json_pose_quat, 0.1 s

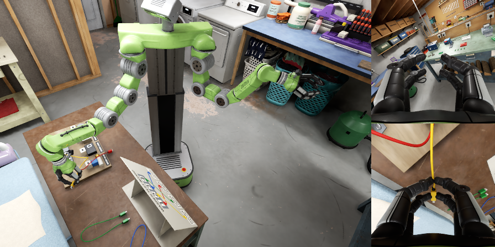R 522 -557 118, 11 9 -99, 21 97 11, 0, tips 19 -4 146, 18 9 146, -18 11 145, -18 -10 144. L 494 640 543, 54 83 -10, 71 -52 -48, 29, tips 18 23 147, 18 -23 146, -18 -23 146, -18 23 146. Base. Camera 1129 -162 1078, -68 19 -71, 21 98 6
{"right": {"position": [0.522, -0.557, 0.118], "rotation": [0.052, 0.110, 0.991, 0.052], "gripper": 0.000, "thumb": [0.019, -0.004, 0.146], "index": [0.018, 0.009, 0.146], "middle": [-0.018, 0.011, 0.145], "ring": [-0.018, -0.010, 0.144]}, "left": {"position": [0.494, 0.640, 0.543], "rotation": [0.456, -0.719, -0.182, -0.491], "gripper": 0.029, "thumb": [0.018, 0.023, 0.147], "index": [0.018, -0.023, 0.146], "middle": [-0.018, -0.023, 0.146], "ring": [-0.018, 0.023, 0.146]}, "base": [0.000, 0.000, 0.000]}

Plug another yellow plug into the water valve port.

{"right": {"position": [0.505, -0.550, 0.127], "rotation": [0.057, 0.224, 0.964, 0.133], "thumb": [0.018, 0.027, 0.125], "index": [0.018, -0.034, 0.115], "middle": [-0.018, -0.026, 0.119], "ring": [-0.018, 0.026, 0.119]}, "left": {"position": [0.495, 0.640, 0.543], "rotation": [0.455, -0.719, -0.182, -0.492]}}
